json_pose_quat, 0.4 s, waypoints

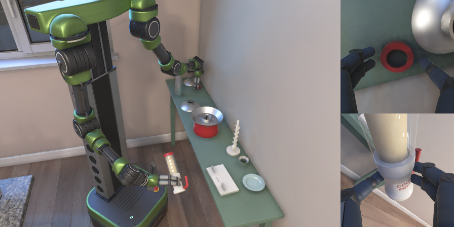R 490 -132 810, 78 58 -23, 46 -28 84, 39, tips 0 -29 145, 12 28 146, -12 27 146. L 80 836 746, 0 -1 -100, -34 94 -1, 72, tips 0 45 146, 12 -43 146, -12 -44 147. Base. Camera 936 -833 1806, -45 67 -58, 84 55 -1
{"right": {"position": [0.490, -0.132, 0.810], "rotation": [0.125, 0.521, 0.587, 0.607], "gripper": 0.039, "thumb": [0.000, -0.029, 0.145], "index": [0.012, 0.028, 0.146], "middle": [-0.012, 0.027, 0.146]}, "left": {"position": [0.080, 0.836, 0.746], "rotation": [0.000, -0.173, 0.985, -0.003], "gripper": 0.072, "thumb": [0.000, 0.045, 0.146], "index": [0.012, -0.043, 0.146], "middle": [-0.012, -0.044, 0.147]}, "base": [0.000, 0.000, 0.000]}

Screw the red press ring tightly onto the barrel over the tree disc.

{"right": {"position": [0.490, -0.131, 0.811], "rotation": [0.123, 0.524, 0.585, 0.608], "gripper": 0.025, "thumb": [0.000, 0.003, 0.133], "index": [0.012, 0.001, 0.137], "middle": [-0.012, 0.002, 0.137]}, "left": {"position": [0.080, 0.837, 0.738], "rotation": [0.005, -0.173, 0.985, 0.000], "gripper": 0.071, "index": [0.012, -0.044, 0.146]}}
